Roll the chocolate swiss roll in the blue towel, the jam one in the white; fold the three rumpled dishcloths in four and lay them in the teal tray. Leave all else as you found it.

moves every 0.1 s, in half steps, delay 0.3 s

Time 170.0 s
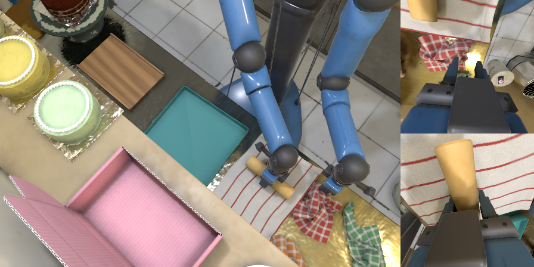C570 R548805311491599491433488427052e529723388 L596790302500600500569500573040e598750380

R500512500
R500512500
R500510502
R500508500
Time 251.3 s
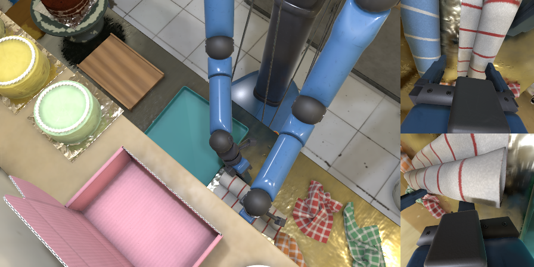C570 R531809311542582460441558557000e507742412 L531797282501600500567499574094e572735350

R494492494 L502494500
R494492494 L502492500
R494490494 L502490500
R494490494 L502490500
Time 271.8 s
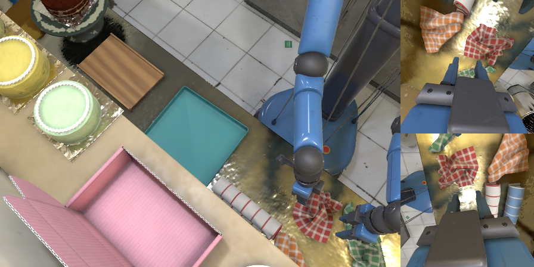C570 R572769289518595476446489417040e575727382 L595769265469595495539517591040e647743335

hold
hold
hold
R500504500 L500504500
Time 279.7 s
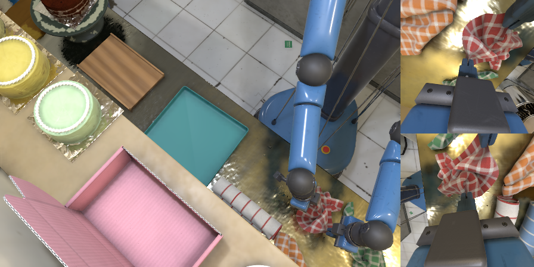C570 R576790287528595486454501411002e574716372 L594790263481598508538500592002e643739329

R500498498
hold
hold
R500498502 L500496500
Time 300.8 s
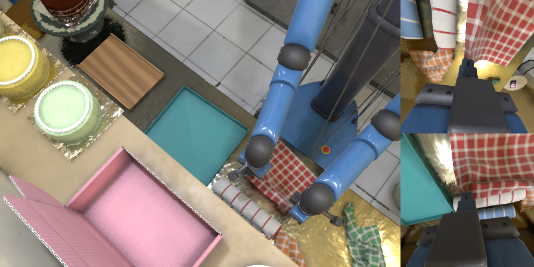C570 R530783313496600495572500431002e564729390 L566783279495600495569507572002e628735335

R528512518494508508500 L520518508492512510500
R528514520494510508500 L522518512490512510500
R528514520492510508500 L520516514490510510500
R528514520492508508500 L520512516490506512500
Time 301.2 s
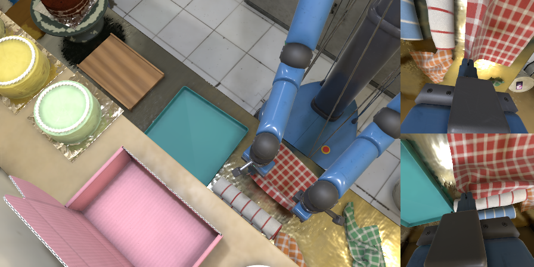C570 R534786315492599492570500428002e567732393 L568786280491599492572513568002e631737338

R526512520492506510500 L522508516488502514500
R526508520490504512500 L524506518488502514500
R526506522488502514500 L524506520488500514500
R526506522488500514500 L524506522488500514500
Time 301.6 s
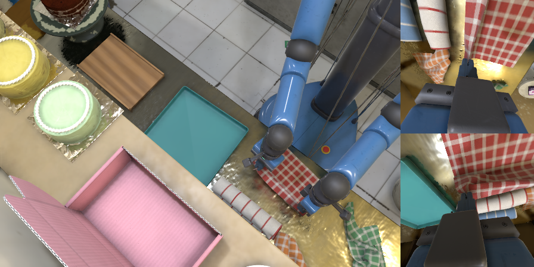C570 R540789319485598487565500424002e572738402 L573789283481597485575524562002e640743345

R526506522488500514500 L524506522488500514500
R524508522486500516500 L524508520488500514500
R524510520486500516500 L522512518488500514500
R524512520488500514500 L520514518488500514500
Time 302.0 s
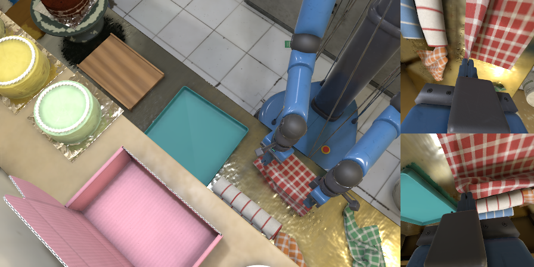C570 R546790324475594479564500423002e578743412 L578791288471593476572537559002e651747355

R522516518488500514500 L520516518488500514500
R520520518488500516500 L520520516488500514500
R520522518488500516500 L518522514488500514500
R520524516488500514500 L516522514488500514500
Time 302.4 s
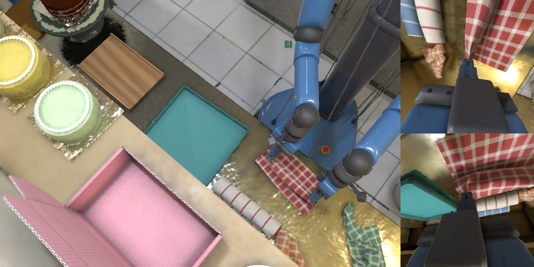C570 R551793329464588470564499423002e583747424 L583793292461587468567550555002e661748365

R518526516488500514500 L516522514490500512500
R516526514488498512500 L516524514492500510500
R516526512490498510500 L514526512492500510500
R514528512492500510500 L512526510492500510500
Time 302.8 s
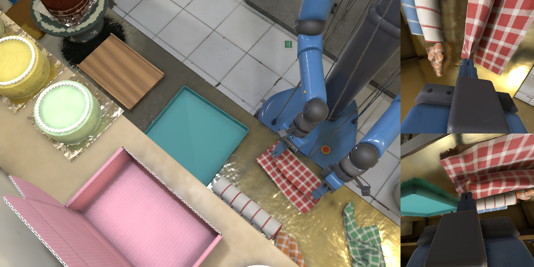C570 R555798332454580462563500423002e585748433 L587798295453579461561561550002e670748374

R510526510494500508500 L510524508492500508500
R506520506496500506500 L508520506494500506500
R506514504496500504500 L504512504
L502506502
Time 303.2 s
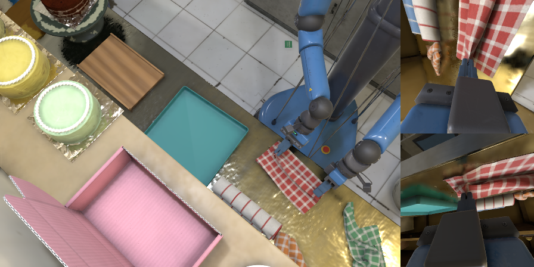C570 R559804335448573456564500423002e586749439 L590804297447573457556568546002e675747379

hold
L500500500
hold
R500500500
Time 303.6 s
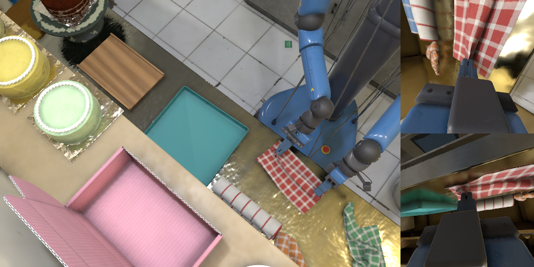C570 R560806336446571455564499423002e586749441 L591806298446571455555570545002e676747381

hold
R502502502500500502500 L502500502498500502500
R506502506498500504500 L504500504496500504500
R510500510496500504500 L508502506496500506500
R512500512496500506500 L510500508494500506500
R510500512496500506500 L508500508494500506500
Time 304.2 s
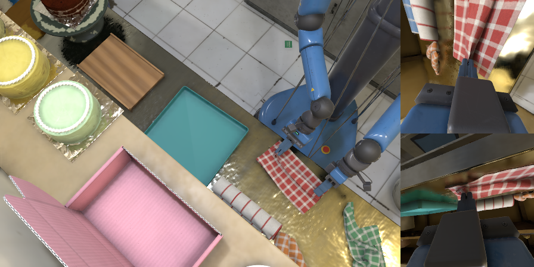C570 R560806336445570454564500423002e586749441 L591806298445570455554571544002e676747381

R508500510496500504500 L506500506496500506500
R506502506496500504500 L506502504498500504500
R506502504 L504500502498500502500
L502500502498500502500
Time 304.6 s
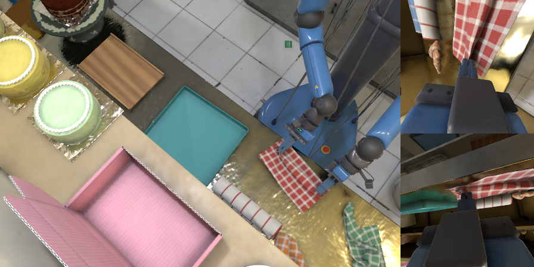C570 R562806338443567452564500423002e586749443 L593807300442566452551575542002e679746384

hold
L500500500
hold
R500500500500500500518 L500500500500500500518
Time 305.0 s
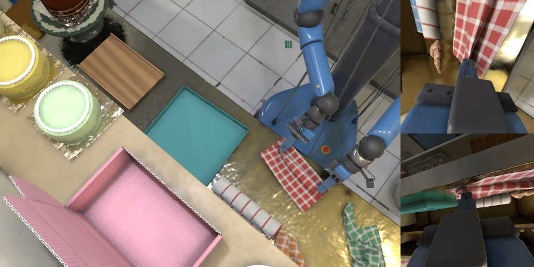C570 R563807339442565451564500423002e585749444 L593807300441564451550577541002e680745385

hold
hold
hold
hold
hold
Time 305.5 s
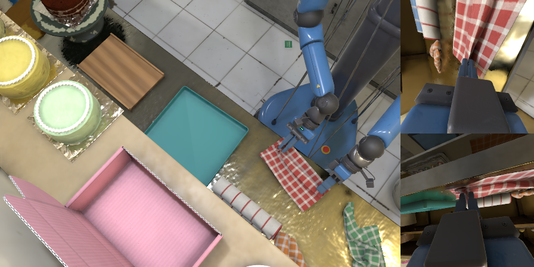C570 R563807339442565451564500423016e585749444 L593807300441564452550577541003e680745385

hold
R504498504 L504498504
R508494510 L508496508
R512490514504500498500 L512490514504500496500
R514486516508500492500 L514486516508500492500
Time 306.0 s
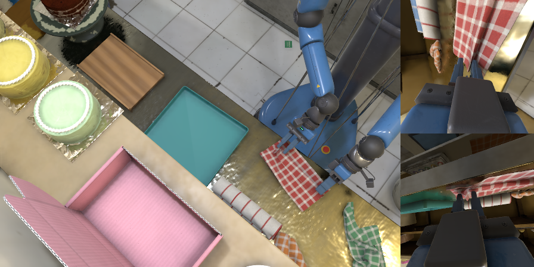C570 R563807339442565451564500423020e585749444 L594807300441564451550577541020e680745385

R512480512512500488500 L512478512512500488500
R508472508516500486500 L508470508516500484500
R502464500518500484500 L502464502518500482500
R496462496520502482500 L496462496520500482500
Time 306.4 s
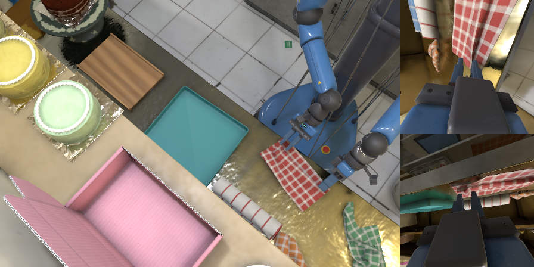C570 R566804342444569454564500423020e585748446 L596805303444569454553573544020e682745387

R494464492518500484500 L492464492518500484500
R492468492514500486500 L492470490514500488500
R494480494 L496482494508500492500
R498494498502500498500
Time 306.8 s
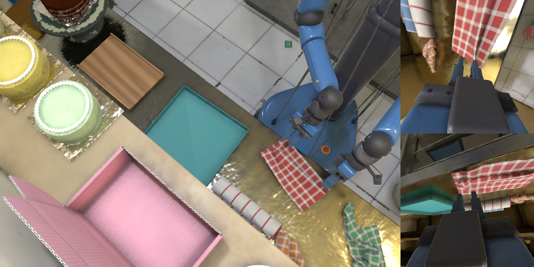C570 R566796342454581464564503423020e586749444 L596796303453581464561559553020e679746384

L500498502
hold
R500500500500502500480 L500500500500500500480
R496500498500508498500 L496500496502500498500
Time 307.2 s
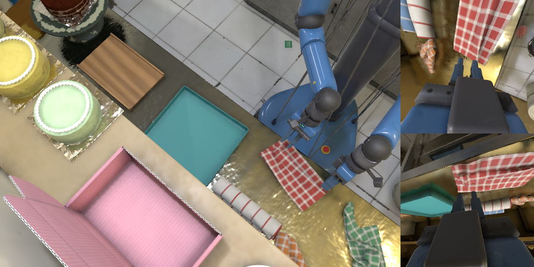C570 R565793341458585468564503424020e586749440 L596793302458585469564553556020e675747380

R494500494498516494500 L492502492504502494500
R490500492498524490500 L488504490506502492500
R486502490498530488500 L486504488508502490500
R486502488496532488500 L486502488508502488500
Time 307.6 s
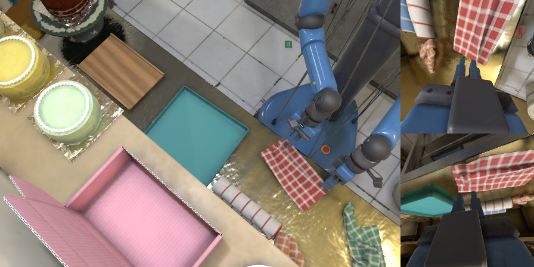C570 R565793341458585470561502421012e586749439 L595793302458586469565552556006e674747379

R488502490496532488500 L486502488508500488500
R488502492498532486500 L488504488508500488500
R488502492498532486500 L490504490508502488500
R490502490496532488500 L488504490508502490500
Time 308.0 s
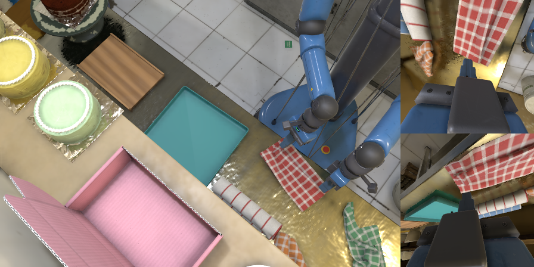C570 R562794339459588477542495409000e586748433 L592794299465590475569543558000e668748373

R490502490496532488500 L490504490508502490500
R490502492498532486500 L492506492508502488500
R490502492498532486500 L492506492508502488500
R492504492496532488500 L492506492508500488500
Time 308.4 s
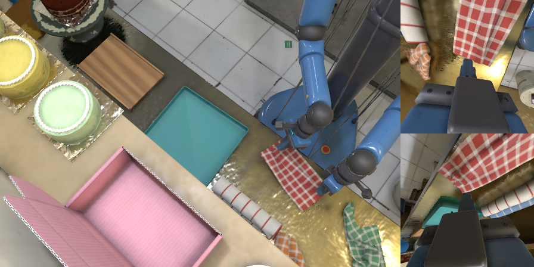C570 R559794337464592484517490402000e585747426 L590795297473594481573533560000e662749366

R492504494496532488500 L492506494508500488500
R492504494498532486500 L494506496508502488500
R494504494498532486500 L496506496508502488500
R494504494498532488500 L496506496508502490500
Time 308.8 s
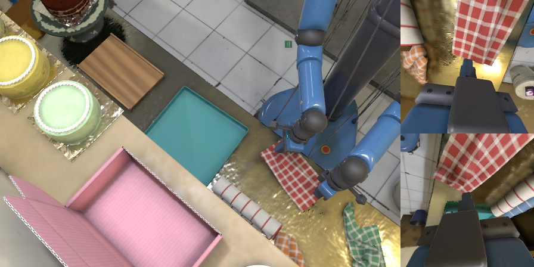C570 R557795335470595490491487401000e584746421 L588797295482597487576523561000e656748360

R494504494496532488500 L496508498508502490500
R494506494496532486500 L498508498508502488500
R494506494496532486500 L498508498508500488500
R494506494498532488500 L498510500506500492500
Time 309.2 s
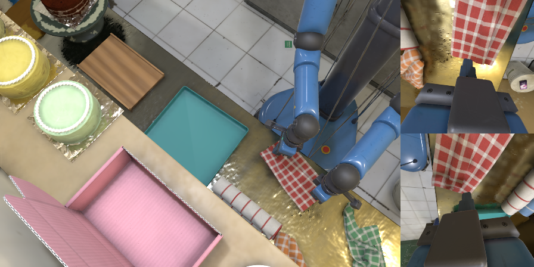C570 R556796334478597495466487407000e582745416 L587798294490599493579512560000e650747355

R496508496498532488500 L500512500
R498506494496532488500 L500516500502500498500
R496508496496532486500 L500518500502500496500
R496512496498528488500 L498520500502500496500
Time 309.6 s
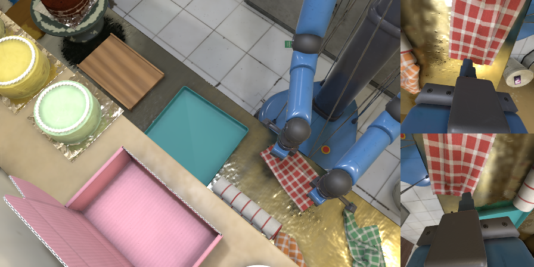C570 R554798332487599497443490419000e580743413 L586801294497600498580503560000e646745350

R496518496502524488500 L498524500502500496500
R496530498504518490500 L498524500502500498500
R498540500504512492500 L500520500502500498500
R500538500504506494500 L500516500502500498500
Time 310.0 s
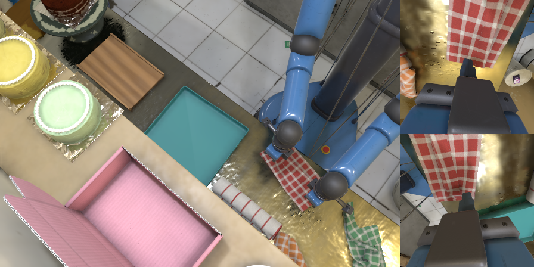C570 R554800331495600497425495434000e577743411 L586805294500600500580500560000e644745349

R500526500502504496500 L500510500
R500514500 L500506502
R500504502
R500500502500500500500
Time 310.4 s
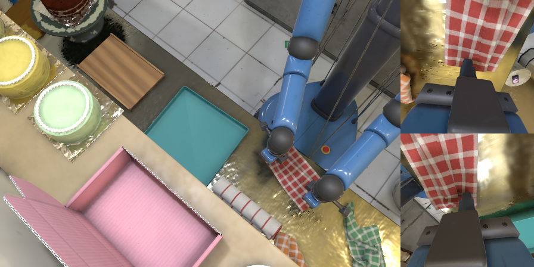C570 R553808331501600500420501440000e575741407 L586810294502600501580498560000e643744348

hold
hold
hold
R500502500 L502502500
R500504500 L502504500
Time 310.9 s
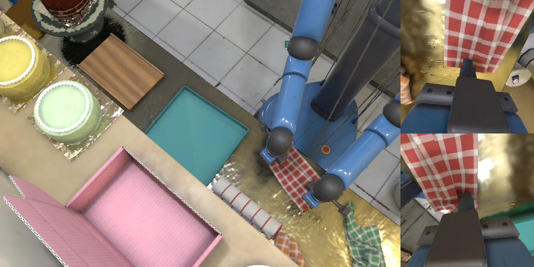C570 R553809331502600501419502441000e575741407 L586810294501600501580498560000e643744348

R500504500500500500530 L500504500500500500530
L500504500
R502502500 L500504500
R502504500 L500504500
R500504500 L500502500
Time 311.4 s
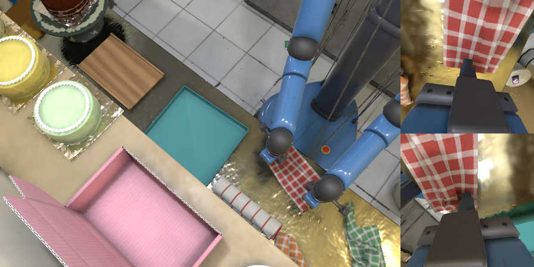C570 R553810331502600501419502441000e575741407 L586811294501600501580498560000e643744348

R500502500 L500504500
R500504500
R500504500
R500504500500500500530 L500504500502500498530
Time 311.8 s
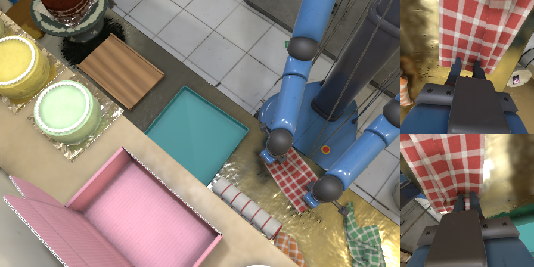C570 R553811331502600501419502441023e575741406 L586812294501600501580498560030e643744348

R500504500
R500506500 L500504502500500500500
hold
R500504500
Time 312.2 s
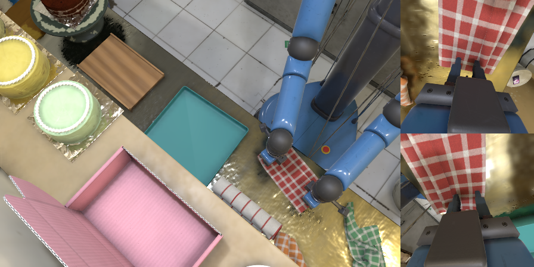C570 R553812331502600500419502441044e575741406 L586812294502600501580498560030e642744348

hold
hold
L502504500
R500504502502500500534 L502504500502500500535
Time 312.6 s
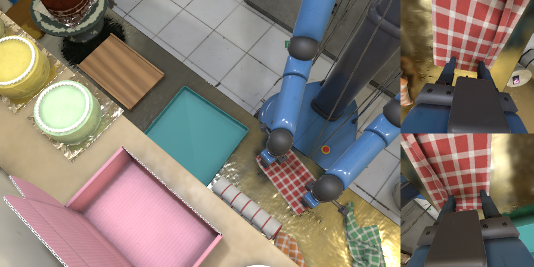C570 R553812331501600500419501441059e575741406 L586812294501600501580498560059e643744348

hold
hold
hold
hold
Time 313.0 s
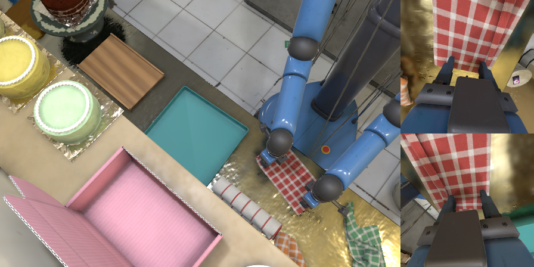C570 R553812331501600500419501441059e575741406 L586812294501600501580498561059e643744348

hold
R498504500
hold
hold
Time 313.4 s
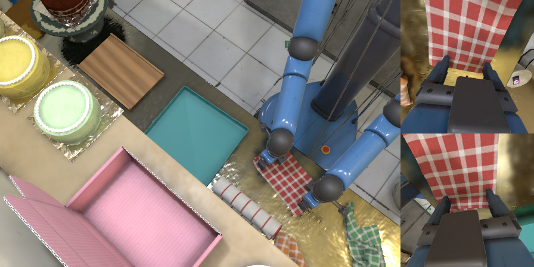C570 R553812331501600501419501441093e575741406 L586812294501600501580499561088e643744348

hold
R500498500500498498500 L500500500500498498500
R500494500500496500500 L500494500500496498500
R500486500500492500500 L500486500500494500500
R500480500500490500490 L500480500498492502490
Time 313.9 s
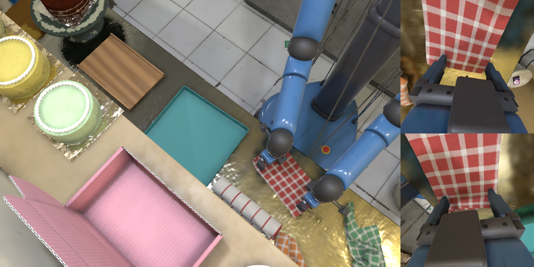C570 R553812331501600500419501441093e575741406 L586812294501600501579499561094e643744348

R500480502500490500490 L500480500498490504460
R500484502500486502460 L500484502498486504460
R500486498500478502460 L500486504500478506460
R498488494500470500460 L498488506500472510500
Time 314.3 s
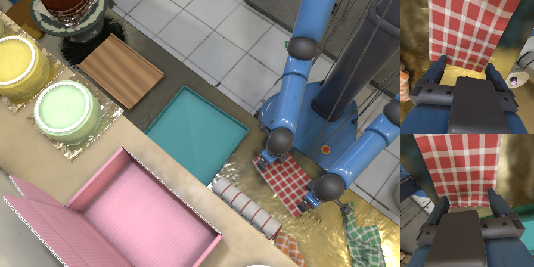C570 R553808331501600500423501436093e575741407 L586808294500600500576500565094e644744349

R496488492500466500465 L500490508498468512460
R496488490500466500500 L502490512498468512473
R498488486500468500500 L502490518500468510500
R496490484500468500500 L502488522500466510500
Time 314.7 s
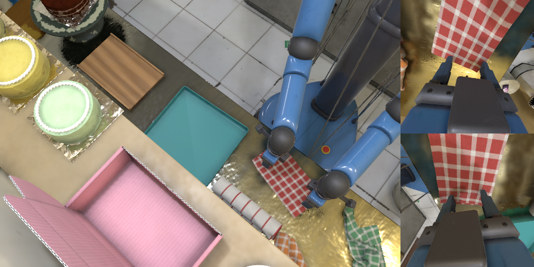C570 R553806330500600500436501423054e575741407 L586805295494600499563505577060e646745351

R496490482500466500500 L502490524500466512500
R496490480500466500500 L502492524500468512500
R496490478500466500500 L500492524500468510500
R496492480500466500500 L500492526500468510500
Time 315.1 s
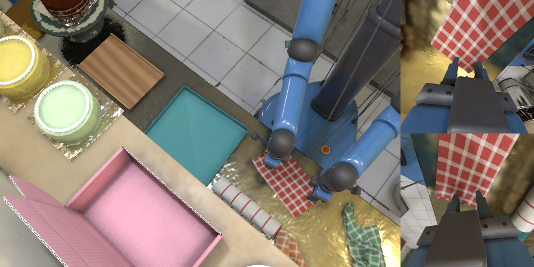C570 R552803327500600501458501409040e574739404 L586803299487599496541510591040e651747356

R496492478500468500500 L500494526500468510500
R498494478500468500500 L498494526498468512500
R498494478500466500500 L496494526498468512500
R500496478500466500500 L496496524500468512500
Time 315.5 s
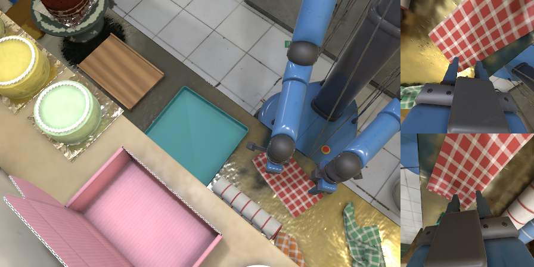C570 R551801322500600501483501401040e573737399 L586801304480598491516512598040e657748362

R502496478498468500500 L494498522500468510500
R504498482498468500500 L490498520502468510500
R508500480500466500500 L486500520504468512500
R510502478500466500500 L484502520504468514500
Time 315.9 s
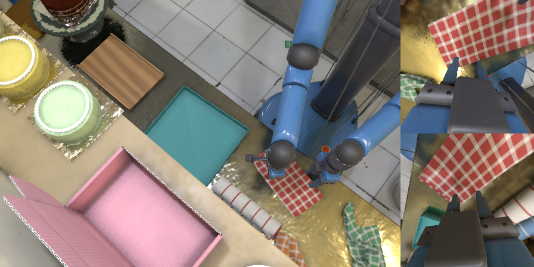C570 R551800317500600501509501400040e572734394 L586800310475596485490513599040e663749367

R514502476500466500500 L482502522506468514500
R516502476500468500500 L480502524506470514500
R518502474500470500500 L480502524504472514500
R518502478500474500500 L482504522504476512500
